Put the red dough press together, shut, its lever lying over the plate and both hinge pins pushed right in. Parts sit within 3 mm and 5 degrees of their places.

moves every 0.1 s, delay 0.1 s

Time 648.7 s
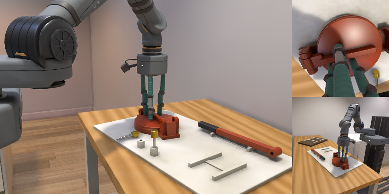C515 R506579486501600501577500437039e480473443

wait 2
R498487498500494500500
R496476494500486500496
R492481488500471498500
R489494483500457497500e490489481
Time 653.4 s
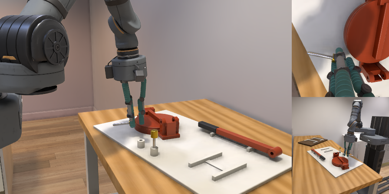C515 R492578464509599504553492584021e469461424

R491496519503548503500
R491497518503549503500
R491497518503549503500
R490498518503548503500
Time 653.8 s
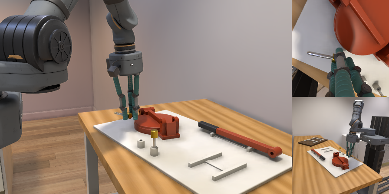C515 R488576472507600503596493528021e468462429

R490498518502548503500
R491499518502548502500
R491499519502548502500
R491500518502548502500
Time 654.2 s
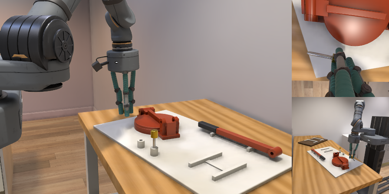C515 R484575480504600502591497458021e467464435

R491501518501549502500
R491502518501549502500
R490504518501548502500e497510512
R491507517501546502500e499513514
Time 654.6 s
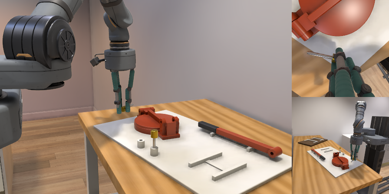C515 R480576487502600501541500409021e465466441

R493512513500536501500e499514514
R495515509500524501500
R497511504501512500500
hold
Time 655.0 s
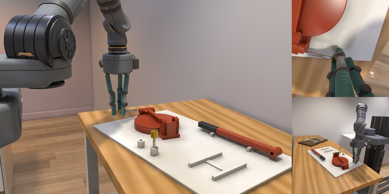C515 R477580493500600500488500401021e465472447

hold
R500500500500500500500
R501500501
R503500501500501500500
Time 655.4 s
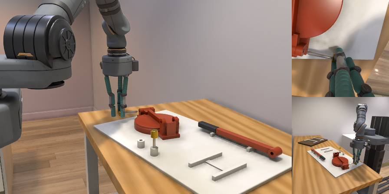C515 R477581493500600501485501401021e465472447

R505500502500502499500
R507500502500502499500
R508500503
R510500504
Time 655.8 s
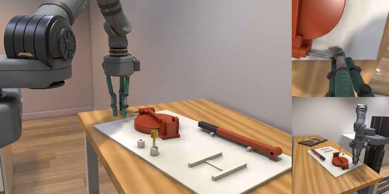C515 R479581494501600501482501402021e465473448

R510499504
R509499503
hold
hold
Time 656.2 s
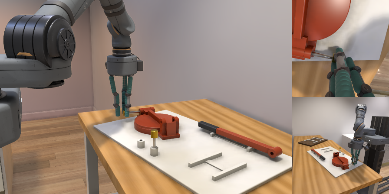C515 R481581495500600500482500402021e467474449

hold
R511500504
R517500507
R521500508
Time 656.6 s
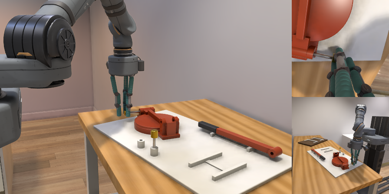C515 R482581496500600500482500402021e468474449

R521500508
R520500507
R518500506
R517500505
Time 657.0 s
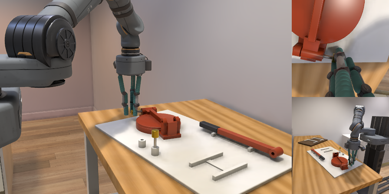C515 R488581498500600500482500402021e471476451

R515499505
R511499503
hold
hold
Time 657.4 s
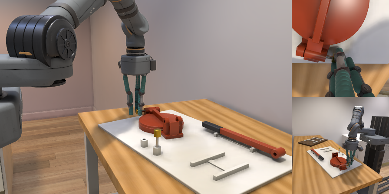C515 R492581499500600500482500402021e473478452

hold
R503499501
R506499502
R508499503
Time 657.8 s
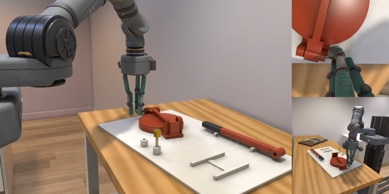C515 R492581499501600500482500402021e473478452

hold
R507500503
hold
hold
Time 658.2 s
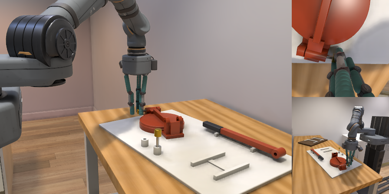C515 R493581500500600500482500402021e473478453

R502500501
R500500500500500500510
hold
hold
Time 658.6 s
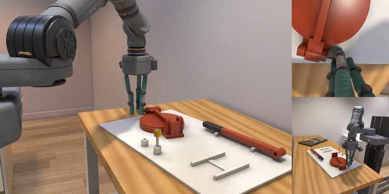C515 R493581500500600500482500402026e473478453

hold
hold
hold
hold
R501484499
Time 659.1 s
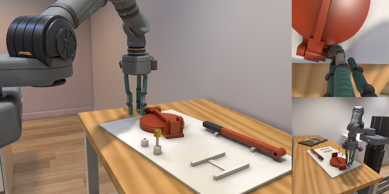C515 R493581500501600500482500402032e473478453

R503467497500498500518
R511459491500494500500
R519462484500490500500
R529474477500486500500
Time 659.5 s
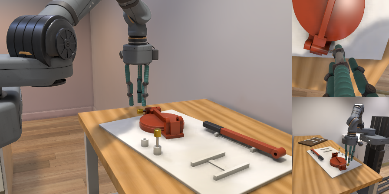C515 R495570498501600501486501401039e473472449

R536488471499483500500
R539499468499482500500
R540505468500481500500
R539508468500480500500
